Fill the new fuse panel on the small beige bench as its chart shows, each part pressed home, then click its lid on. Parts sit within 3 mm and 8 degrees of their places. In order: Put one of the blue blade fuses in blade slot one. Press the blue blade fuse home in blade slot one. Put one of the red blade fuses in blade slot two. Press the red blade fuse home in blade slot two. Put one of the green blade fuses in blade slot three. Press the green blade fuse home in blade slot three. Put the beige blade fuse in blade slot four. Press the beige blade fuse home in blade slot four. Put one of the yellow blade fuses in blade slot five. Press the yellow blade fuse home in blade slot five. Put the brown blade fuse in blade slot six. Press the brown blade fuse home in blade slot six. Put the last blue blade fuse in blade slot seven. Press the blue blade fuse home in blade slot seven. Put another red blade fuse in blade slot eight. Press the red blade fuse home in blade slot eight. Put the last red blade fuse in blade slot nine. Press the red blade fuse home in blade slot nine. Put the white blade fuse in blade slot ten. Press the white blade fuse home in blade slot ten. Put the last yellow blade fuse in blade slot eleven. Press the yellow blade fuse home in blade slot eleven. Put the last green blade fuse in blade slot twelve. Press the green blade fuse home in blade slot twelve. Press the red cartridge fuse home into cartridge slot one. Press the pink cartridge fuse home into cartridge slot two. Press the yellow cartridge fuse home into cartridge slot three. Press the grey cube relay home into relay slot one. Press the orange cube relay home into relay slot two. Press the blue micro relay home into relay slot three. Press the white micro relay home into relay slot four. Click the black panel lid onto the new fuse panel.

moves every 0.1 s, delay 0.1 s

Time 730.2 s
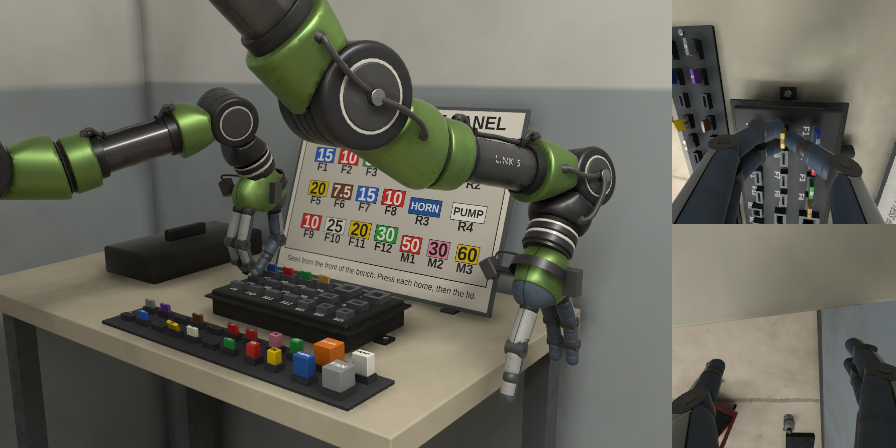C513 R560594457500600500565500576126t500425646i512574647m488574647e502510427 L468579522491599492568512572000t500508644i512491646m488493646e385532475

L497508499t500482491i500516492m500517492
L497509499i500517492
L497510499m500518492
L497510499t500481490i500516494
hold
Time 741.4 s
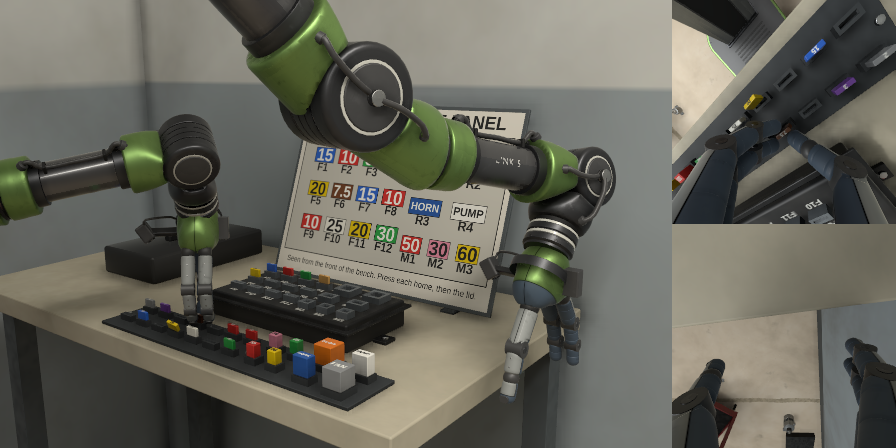C513 R561594457500600500565500576126t500425646i512574647m488574647e502510427 L452588496501599488493512599007t500512645i512488646m488488646e368535466

Lt500496500
Li500505500m500504500
Lt500496500i500505500m500505500
Lt500496500
Lt500498499i500502499m500501499
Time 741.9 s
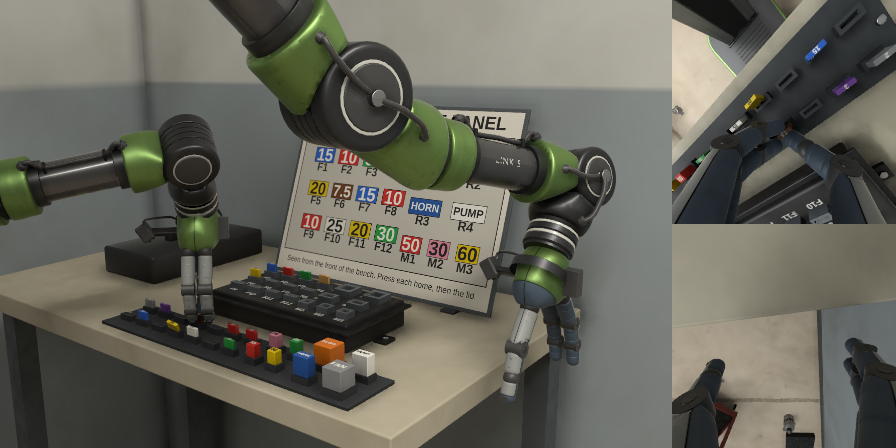C513 R560594457500600500565500576126t500425646i512574647m488574647e502510427 L452588496501599488493512599000t500509645i512493647m488493647e368535465

Lt500496497i500504497m500502498
Lt500494497i500505497m500503498
hold
Li500506498
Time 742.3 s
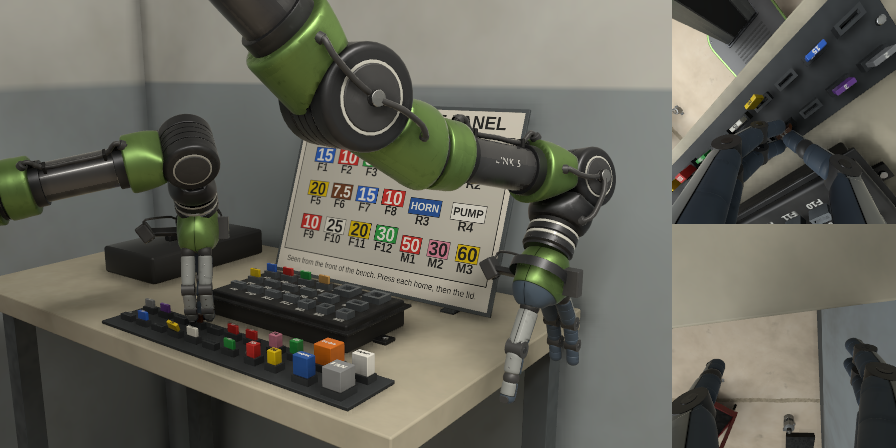C513 R561594457500600500565500576126t500425646i512574647m488574647e502510427 L452588496501599488493512599000t500507644i512493646m488496645e368535465

hold
L499494500t500488494i500512495m500507497
L499484500t500480488i500519491m500514493
L502471503t500476485i500522488m500517491
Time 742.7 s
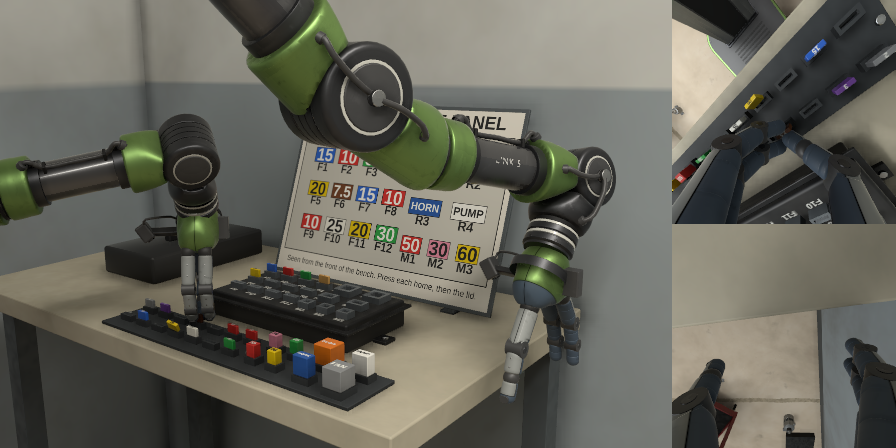C513 R561594457500600500565500576126t500425646i512574647m488574647e502510427 L452587496501599488493512599000t500506644i512493646m488498644e368535466

L508461507i500523488m500516491
L519462516499499500500t500479487i500523487
L531473527497497502500m500514492
L542485536495495504500
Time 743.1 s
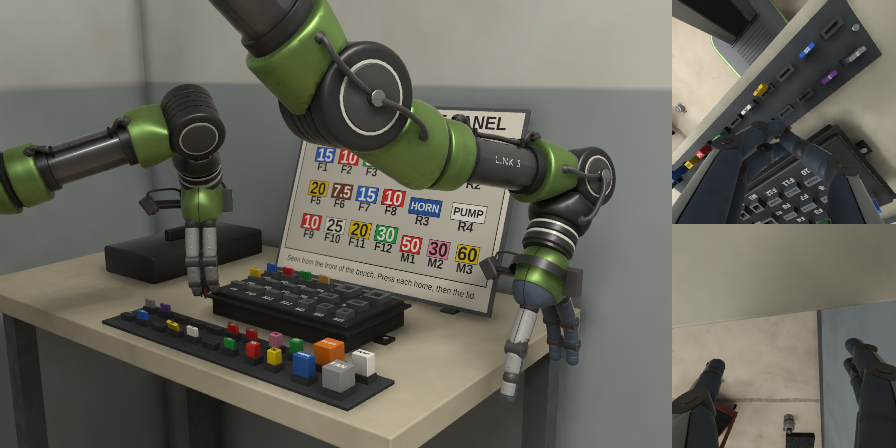C513 R560594457500600500565500576126t500425646i512574647m488574647e502510427 L456575499501599488493512599000t500504643i512493646m488500643e377535468

L549493542494494505500
L547499541494494505500
L539504535495494504500
L527507524496495503500
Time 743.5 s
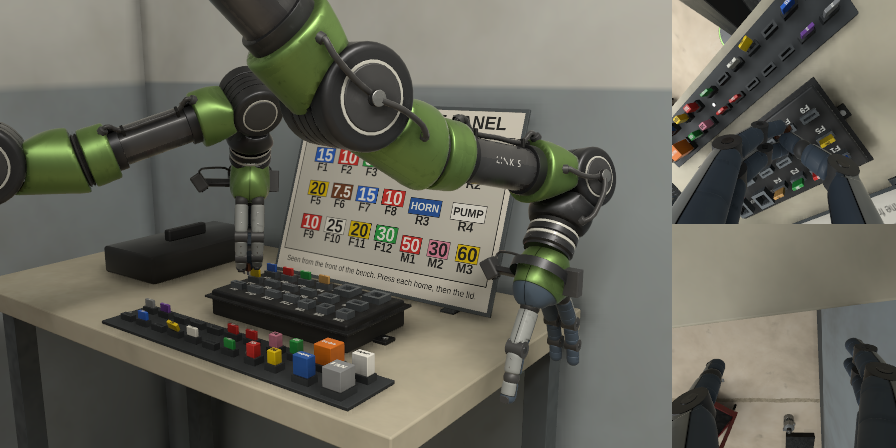C513 R561594457500600500565500576126t500425646i512574647m488574647e502510427 L471574513496598481486519597000t500504643i512493646m488500643e398528477

L514508514
L505506506
hold
L499501500
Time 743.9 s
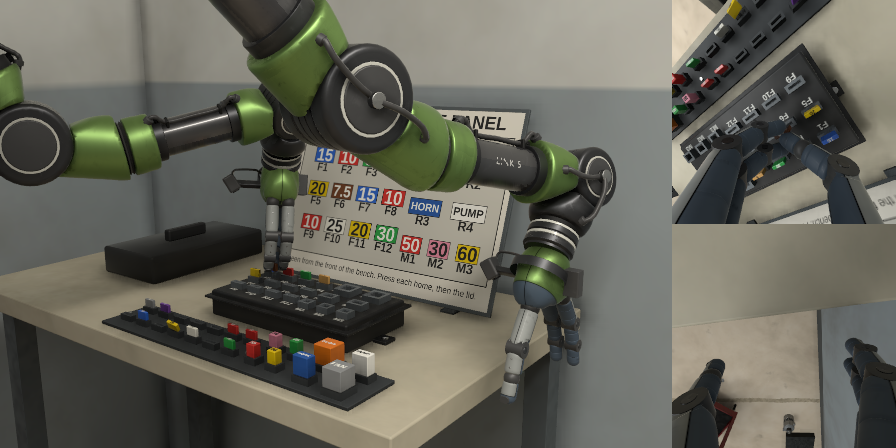C513 R561594457500600500565500576126t500425646i512574647m488574647e502510427 L476576518494597478482521596000t500504643i512493646m488500643e403525480

hold
hold
Lt500480488i500524486
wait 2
L498501500
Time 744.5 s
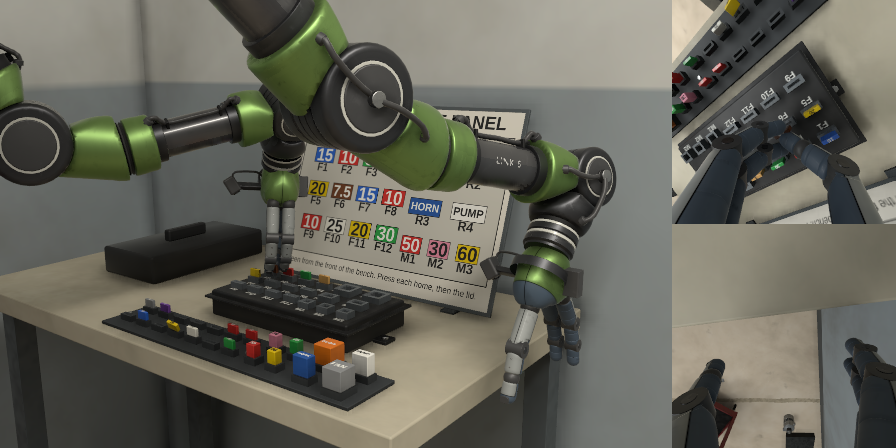C513 R561594457500600500565500576126t500425646i512574647m488574647e502510427 L477576518495597478482521596000t500504643i512493646m488500643e403525480

L497502500500499500500
L497503500
L498503499
L499503499
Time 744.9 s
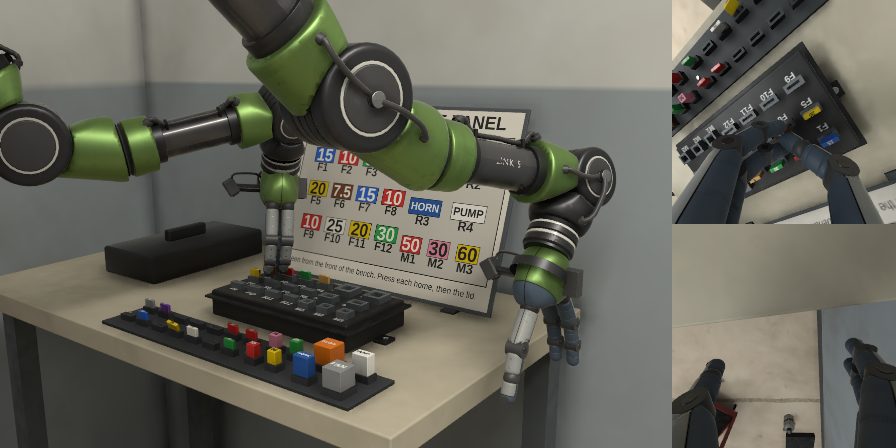C513 R561594457500600500565500576126t500425646i512574647m488574647e502510427 L476577518495597478481521596000t500504643i512493646m488500643e402526480

L499503499
L498503500
L498505500
L498506500
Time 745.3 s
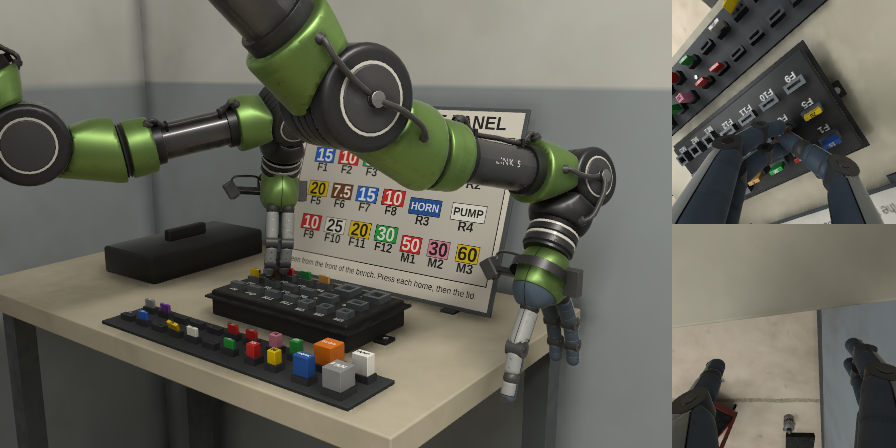C513 R560594457500600500565500576126t500425646i512574647m488574647e502510427 L476578517495597478481521596000t500504643i512493646m488500643e402526480

L498507500
L498508500
L498508500t500481490i500525486
L497508499
